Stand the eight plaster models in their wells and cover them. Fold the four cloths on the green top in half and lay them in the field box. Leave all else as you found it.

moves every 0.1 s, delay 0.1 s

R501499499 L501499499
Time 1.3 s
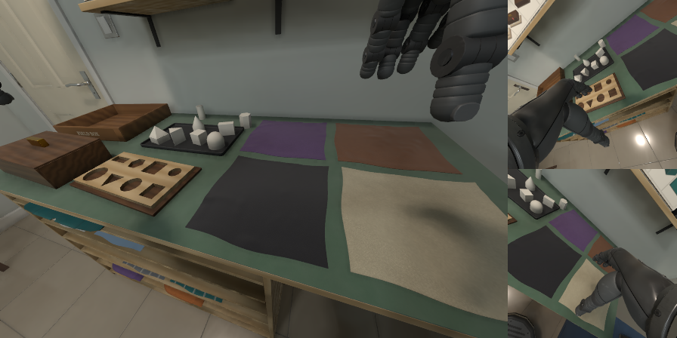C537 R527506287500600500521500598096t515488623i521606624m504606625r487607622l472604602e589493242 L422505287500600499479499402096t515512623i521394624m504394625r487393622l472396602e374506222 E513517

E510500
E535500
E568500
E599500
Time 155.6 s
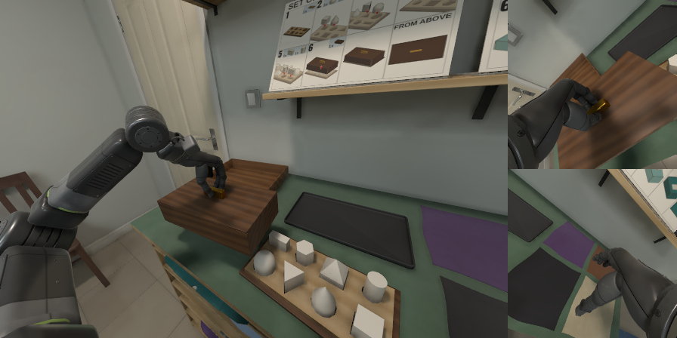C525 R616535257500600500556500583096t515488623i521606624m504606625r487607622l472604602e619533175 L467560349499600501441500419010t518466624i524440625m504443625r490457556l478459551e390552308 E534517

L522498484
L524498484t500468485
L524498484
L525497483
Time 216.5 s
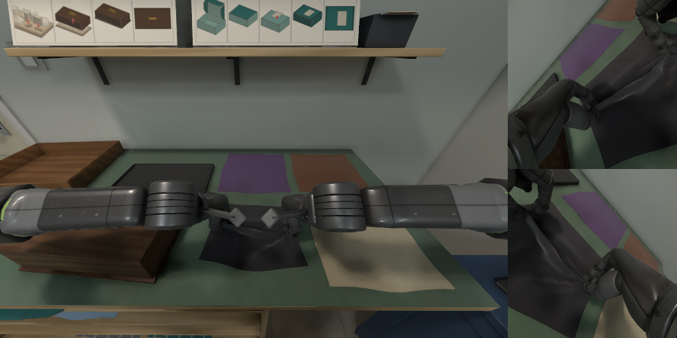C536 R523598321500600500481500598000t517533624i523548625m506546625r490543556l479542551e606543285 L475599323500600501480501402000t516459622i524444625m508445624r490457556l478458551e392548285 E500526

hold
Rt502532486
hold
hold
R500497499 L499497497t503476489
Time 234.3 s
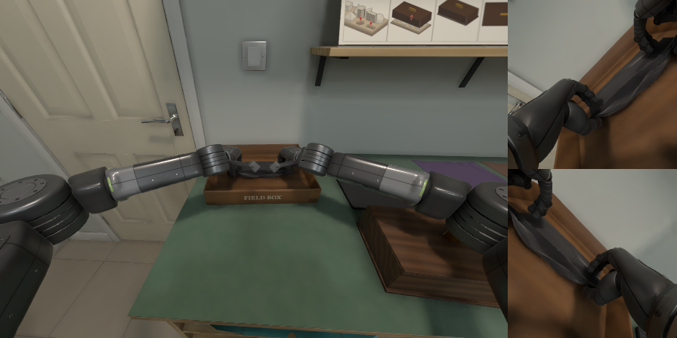C536 R528593382499593536477465591033t515523624i524570625m506571625r490541563l479539559e597553292 L480593380498593535483535408033t515477624i524430625m506429625r490459564l479461559e410553297 E500526

R499498499r500500502 Lr500500502
hold
Rr500499501
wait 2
R500498494499500501500 L500498494499500500500
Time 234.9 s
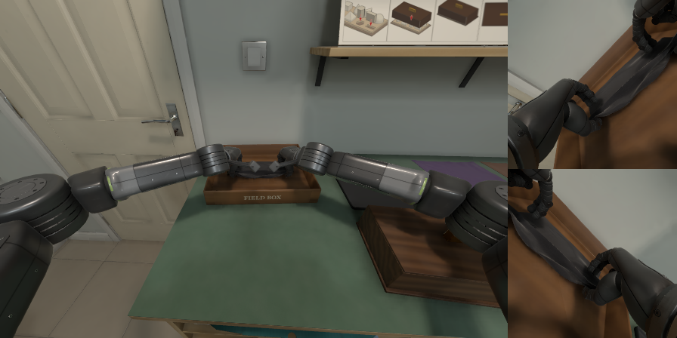C536 R528593382499594535477466591033t515523624i524571625m506571625r490540566l479539559e596553292 L480593380498594535484534407032t515477624i524430625m506430625r490460566l479461560e410553297 E500526

R500497489 L500497489
R501495487498500501500 L500495487499500499500
R501493486498500500500 L500494486498500499500
R501491486498500500500 L499491486
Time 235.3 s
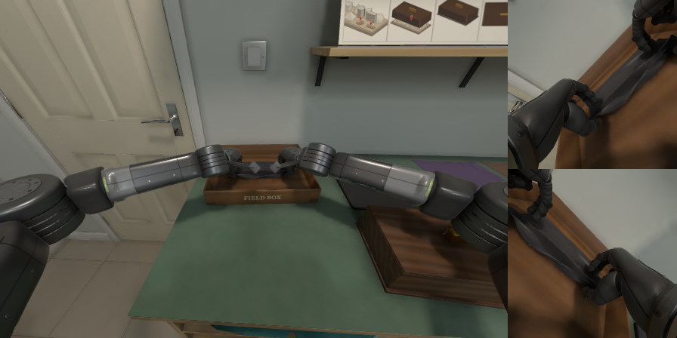C536 R528592378498594533477467592033t515523624i524571625m506571625r490540566l479539559e599552291 L480592376499594533484533407032t515477624i524430625m506430625r490460566l479461560e408552296 E500526

R502489486498500500500 L498488487498500500500
R504485487498500500500 L496484487498500500500
R506481488498500500500 L495481487498500500500
R505479488498499500500 L494479487498500500500
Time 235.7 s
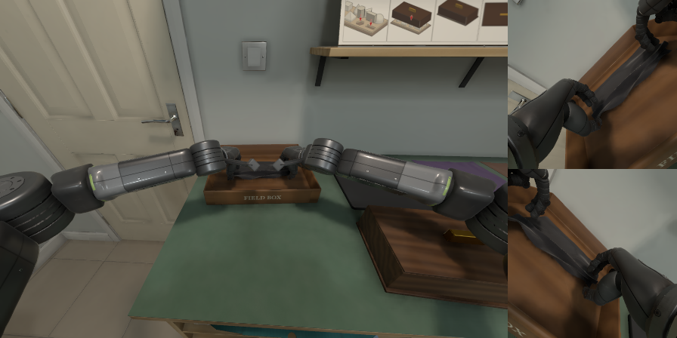C536 R530587372498595531477470593033t515523624i524571625m506571625r490540566l479539559e602549288 L479587370499595531484530406032t515477624i524430625m506430625r490460566l479461560e405549294 E500526

R505479488498500500500 L495479488e495487496
R505478488498500500500 L495479489498500500500e496485496
R504479489 L496479489
R504479490499500500500 L496479489498501500500
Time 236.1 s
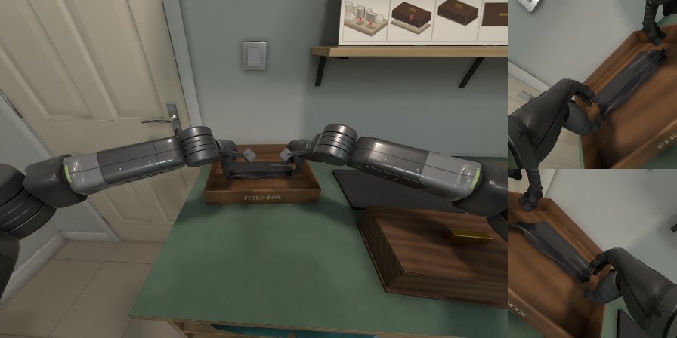C536 R532578367498596528477472593033t515523624i524571625m506571625r490540566l479539559e605544286 L477578366499596528484528405032t515477624i524430625m506430625r490460566l479461560e403543292 E500526

R504479490498500499500 L496480490
R503480491e502488496 L496481491499500500500
R503481493499500500500e502489496 L497481492499500500500
R503483494499500500500 L497482493499500500500
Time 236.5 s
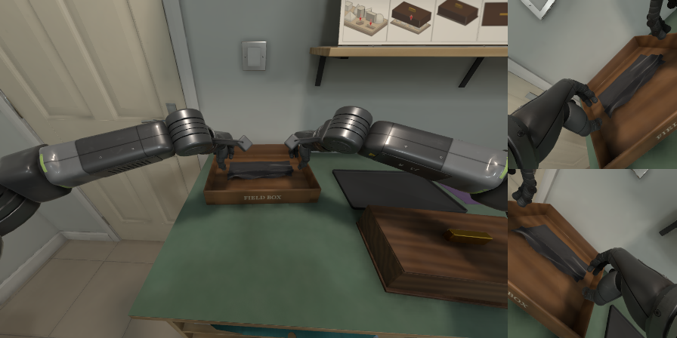C536 R534570364499596526476474594033t515523624i524571625m506571625r490540566l479539559e606539284 L476570362500596526483526405032t515477624i524430625m506430625r490460566l479461560e401540290 E500526

R503484494499500500500 L498484494499500500500
R503486495499500500500 L498486495
R502489496 L498489496499500500500
R500493498 L499493498
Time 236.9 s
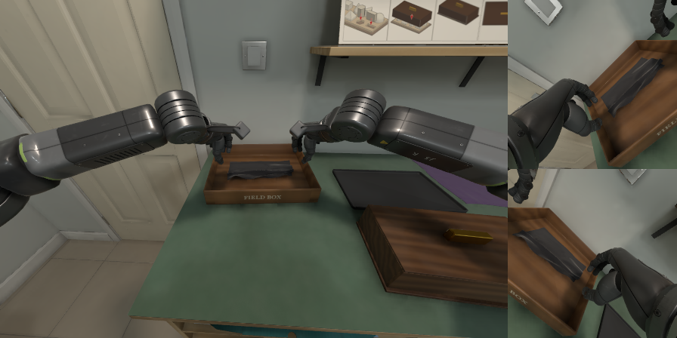C536 R535564362498597525476475594033t515523624i524571625m506571625r490540566l479539559e607537283 L475564359500597525483525405032t515477624i524430625m506430625r490460566l479461560e401537289 E500526

hold
L500499499
R500499499
hold
B500497500
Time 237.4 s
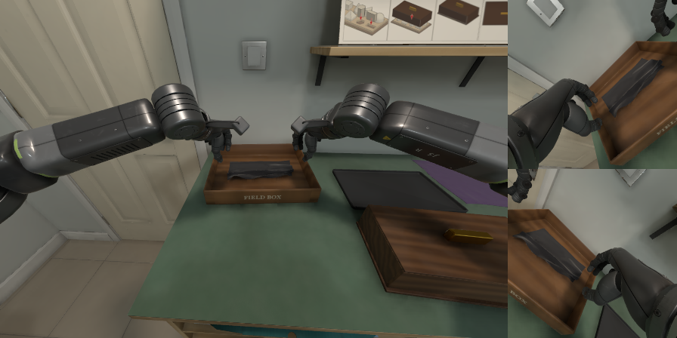C536 R535563361498597525476476594033t515523624i524571625m506571625r490540566l479539559e607537283 L475563359500597525483524404032t515477624i524430625m506430625r490460566l479461560e401537289 E500526

B500492500
B499486500
B499479499
B499474498
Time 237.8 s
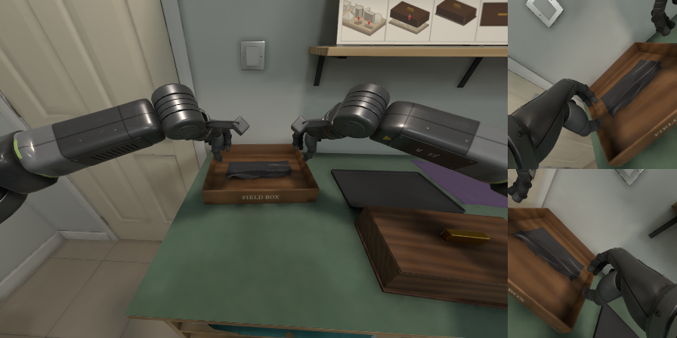C536 R535563361499597525476476594033t515523624i524571625m506571625r490540566l479539559e609537282 L475563359500597524483524404032t515477624i524430625m506430625r490460566l479461560e403537289 E500526

B499468498
L501499499 B498463499
B498459499
B498454498
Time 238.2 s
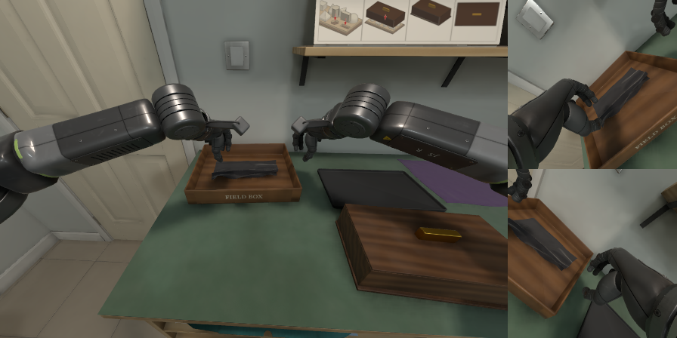C536 R535563361499597525476476594033t515523624i524571625m506571625r490540566l479539559e609537282 L475563359500597524483524404032t515477624i524430625m506430625r490460566l479461560e404537289 E500526

B498450498
B498446498
B498442498
B497438497
